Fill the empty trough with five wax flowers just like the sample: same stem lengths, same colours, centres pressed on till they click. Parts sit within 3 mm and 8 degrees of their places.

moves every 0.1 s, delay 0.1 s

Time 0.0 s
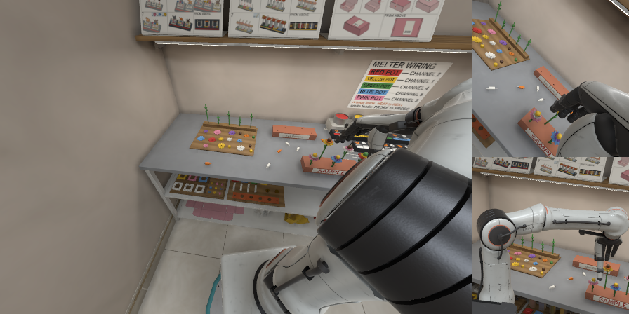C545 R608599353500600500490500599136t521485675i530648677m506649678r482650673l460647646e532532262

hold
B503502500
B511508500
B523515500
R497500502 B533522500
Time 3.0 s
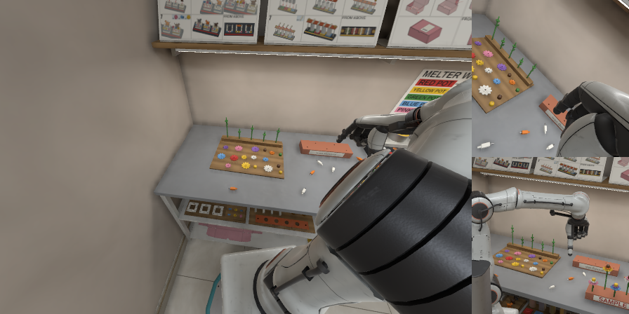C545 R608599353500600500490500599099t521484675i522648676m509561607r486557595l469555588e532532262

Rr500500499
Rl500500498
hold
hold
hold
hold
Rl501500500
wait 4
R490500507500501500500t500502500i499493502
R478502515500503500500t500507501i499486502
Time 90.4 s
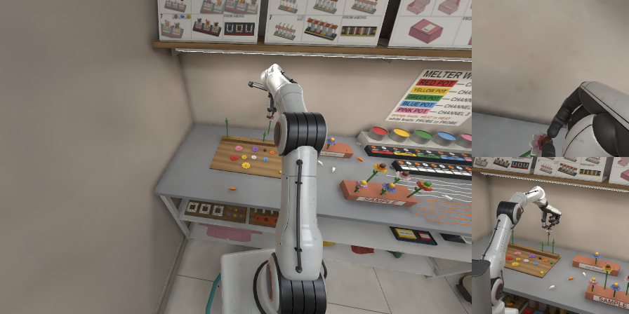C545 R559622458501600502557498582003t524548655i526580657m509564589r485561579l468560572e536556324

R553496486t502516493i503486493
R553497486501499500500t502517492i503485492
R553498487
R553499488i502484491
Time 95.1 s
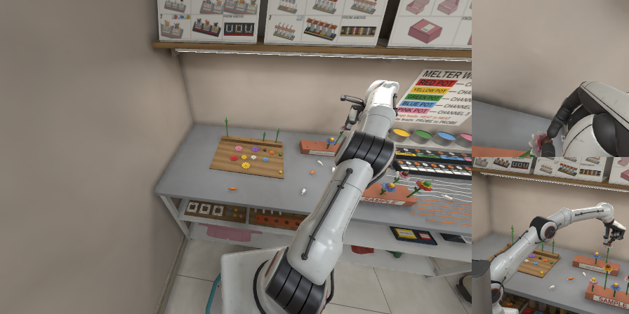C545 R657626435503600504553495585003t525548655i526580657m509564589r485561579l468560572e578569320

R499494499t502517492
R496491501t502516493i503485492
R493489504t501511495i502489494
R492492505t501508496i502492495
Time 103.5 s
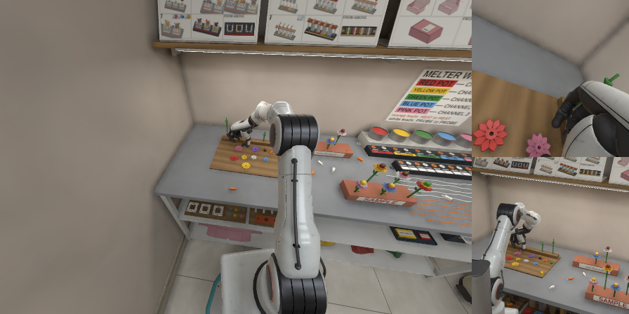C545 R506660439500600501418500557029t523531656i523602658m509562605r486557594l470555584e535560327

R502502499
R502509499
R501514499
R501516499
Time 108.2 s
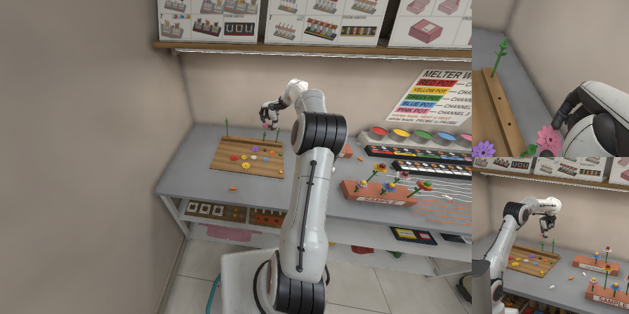C545 R548634450500600500459500591023t524536655i524597656m509563590r485560580l469559572e546555322

hold
R499509499
R498518499
R499522499
R500518499
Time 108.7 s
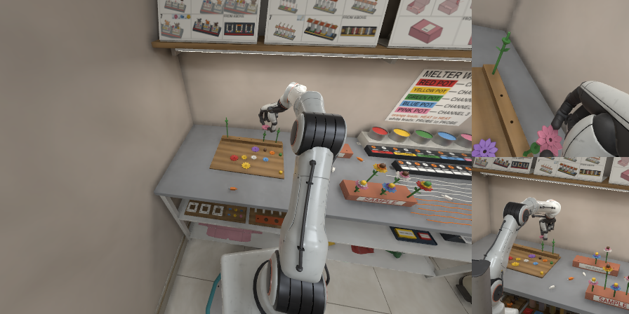C545 R548639450500600499459500591023t524536655i524597656m509563590r485560580l469559572e546556323

R500513499
R500509499
R500504499
R500501499
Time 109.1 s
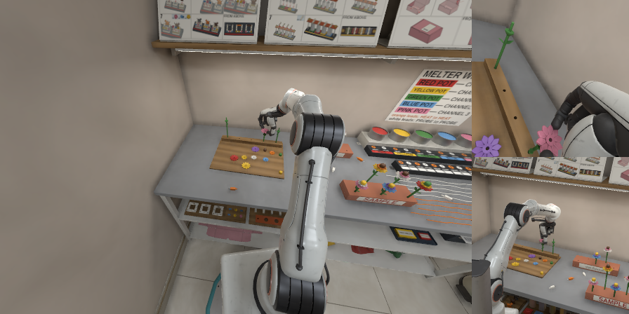C545 R548645450500600499459500591023t524536655i524597656m509563590r485560580l469559572e546557324

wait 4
R500498499
hold
hold
hold
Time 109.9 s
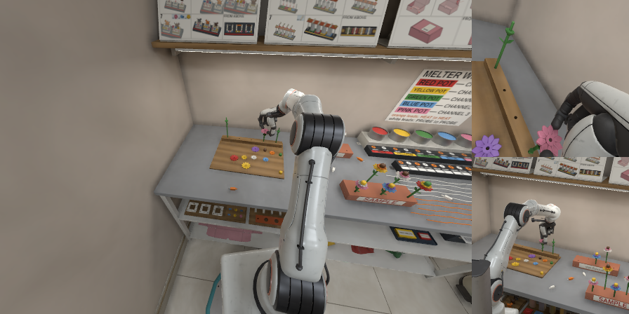C545 R548645450500600500459500591023t524536655i524597656m509563590r485560580l469559572e546557324

R500504499
R500508499
R500510499
R499508499
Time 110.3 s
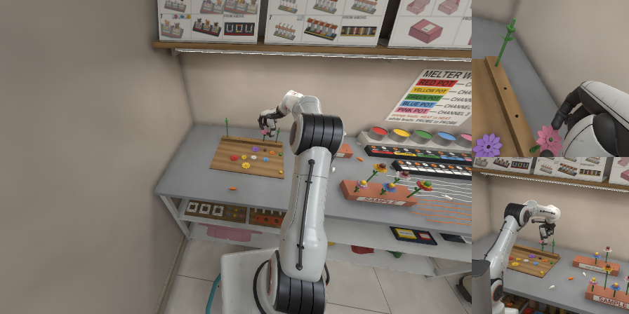C545 R548648450500600500459500591023t524536655i524597656m509563590r485560580l469559572e546558324

R499505499
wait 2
Rt500503499m500501499r500501499
Rt500501500i500499500m500500499
Rt500499500i500501500m500499500r500499500
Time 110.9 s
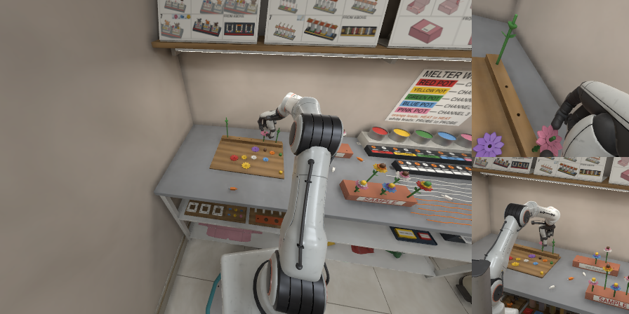C545 R547650450500600500459500591023t524536655i524597656m509564589r486561580l469559572e546558325

Rt500499500i500502500m500499501r500499500
Rt500498500i500502500
Rt500497500i500503501
Rt499495503i499504504
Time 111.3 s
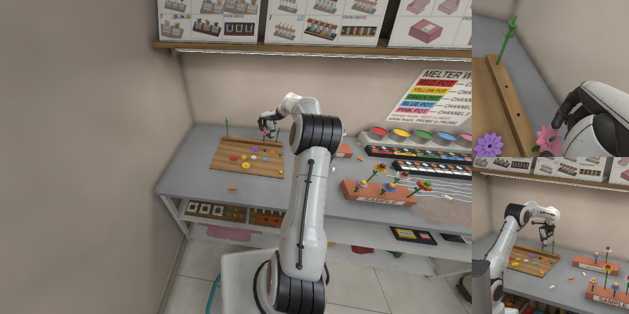C545 R547650450500600500459500591025t524535655i524599656m509563590r486560580l469559572e546558325

Rm500499506r500499502l500500504
Rt499497503m500498510r500498509l500498505
Rm500498510r500500507l501497509
Rm500500509r500499505l501498504
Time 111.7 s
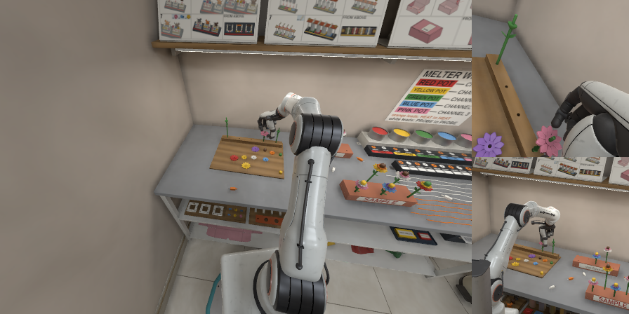C545 R547649450500600500459500591031t523530658i523603660m509561598r486558585l469558576e546558325

Rr500500503l500500502
Rm500501504r500500503l500500502
Rr500500503
R500497499r500500503
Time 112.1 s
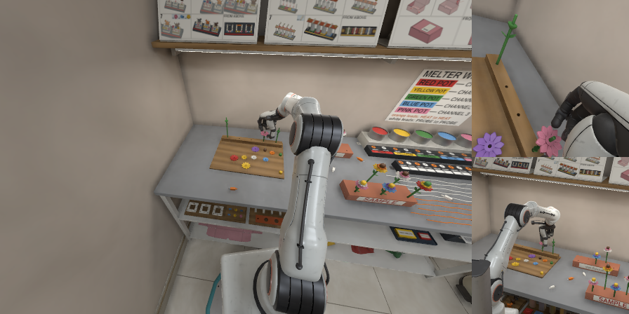C545 R547650450500600500459500591031t523530658i523603660m509562605r486558590l469556581e546558325

R500486499r500500503l501500502
R500476498r500499502l501500502
R497476493500501500500r500499502l501500502
R493485487l501499502
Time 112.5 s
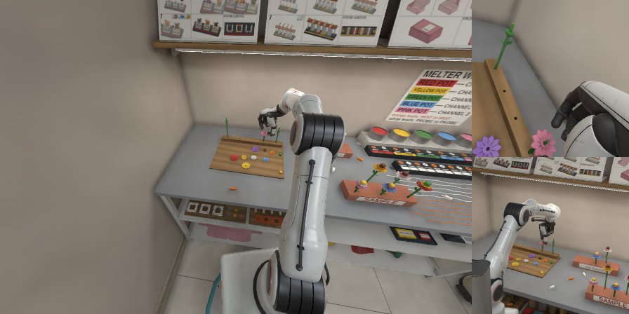C545 R547642449500600500459500591031t523530658i523603660m509562605r486557593l470556584e545556322

R486500476500502500500
R481512467500504500500
R477522460500504500500
R477525458500504500500
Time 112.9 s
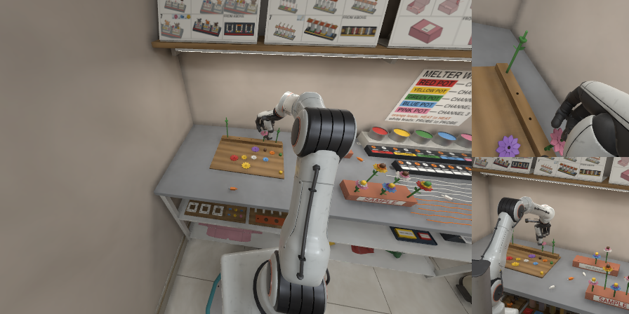C545 R541645439499600500463499593031t523530658i523603660m509562605r486557594l470555585e543549315

R478528458500504500500
R480526460499504500500
R484522468499503500500
R488517477499502499500
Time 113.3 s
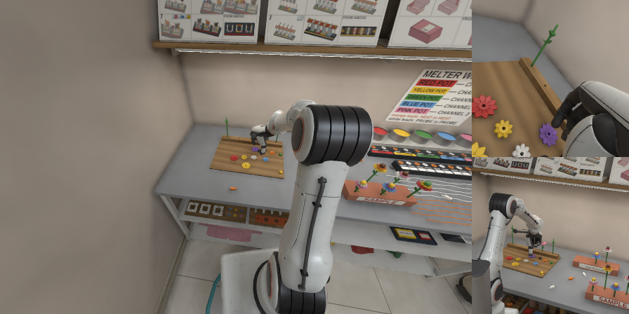C545 R531658421499600501470499595032t523530658i523603660m509562605r486557594l470555585e538541302

R494509488
R498502495
hold
hold
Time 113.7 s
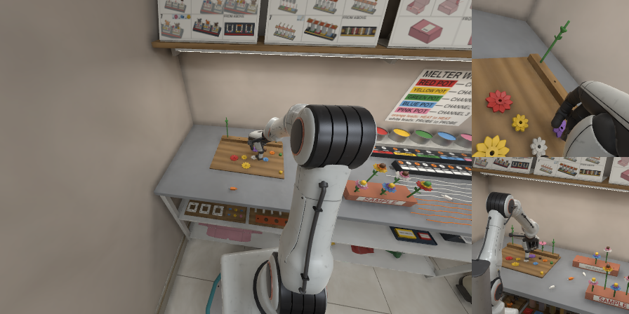C545 R529660417500600500470500596032t523530658i523603660m509562605r486557594l470555585e537540301

R501506500500500501500t501503496i501497496
R501513500t501505496i501495496
R501517499t501505497
R500515499i500496500
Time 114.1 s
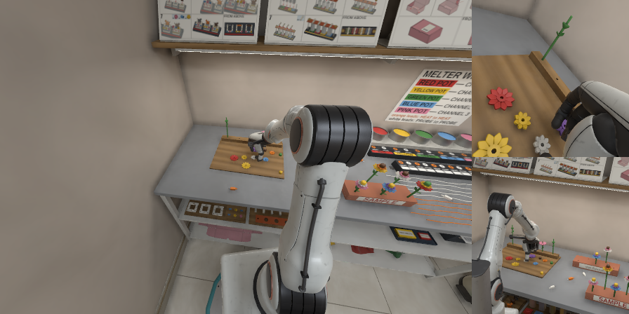C545 R529664418499600500470500595026t523533655i524599656m509562605r486557594l470555585e537541302

R500513499
R500510499t500501500
R500505499t500502500
hold
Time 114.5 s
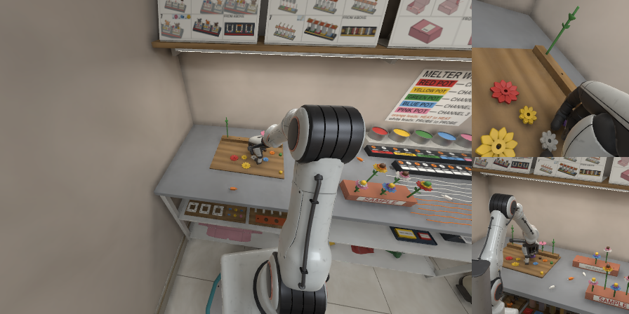C545 R529670418499600500470500595022t524535655i524596657m509562605r486557594l470555585e537543306

hold
Rt500502500i500497500
Rt501504500i501495500
Rt501504500i501495500
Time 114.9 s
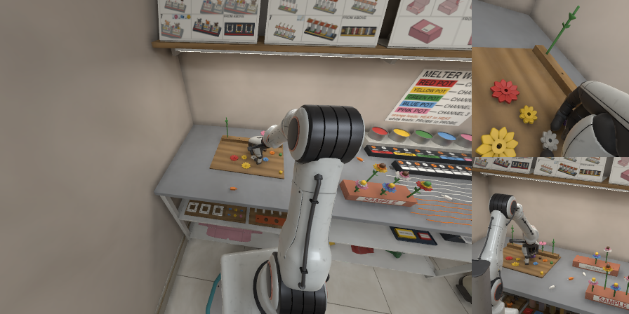C545 R529670418499600500470500595020t524537655i524595657m509562605r486557594l470555585e537543306

Rt501504500i501495500
Ri500495500
Rt500502500i500495500
Rt500498500i500499500
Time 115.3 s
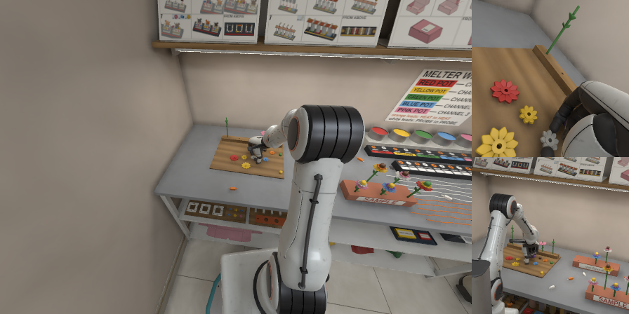C545 R529670418499600500470500595013t524541655i525589657m509562605r486557594l470555585e537543306

Rt500501499i501498499m500500498r500500498l500501498
Rt500504498i501496497m500499495r500500496l501500496
Rr500500496
Rt500506498i500494498m500500495r500500496l501501496
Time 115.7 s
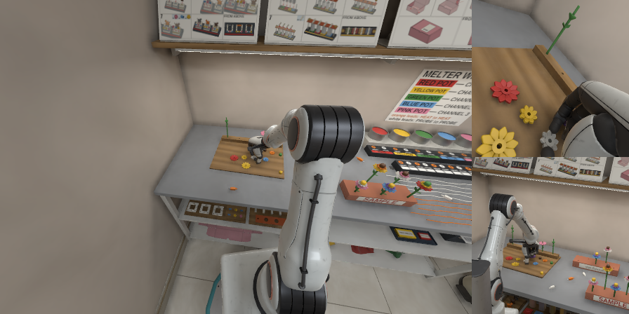C545 R529670418499600500470500595012t524541654i525588656m509561602r486557591l470556582e537543306

Rm500500495r500500496l501501496
Rt501505499r500500496
Rm500500496r500501496l500501497
Rm500500496r500501496l500501497
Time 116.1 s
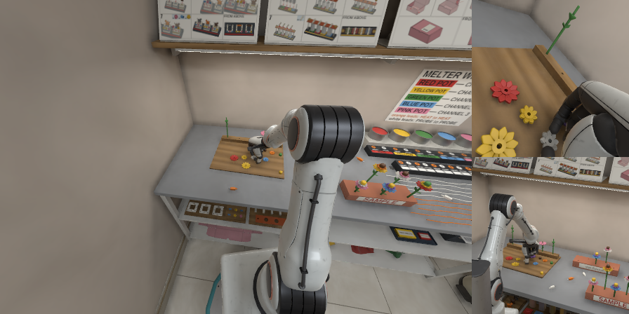C545 R529670418499600500470500595011t524542654i525587656m509561596r486557587l471556578e537543306

R501497499
R501488500m500501496r499501496l500501497
R502477503
R507472512500501500500
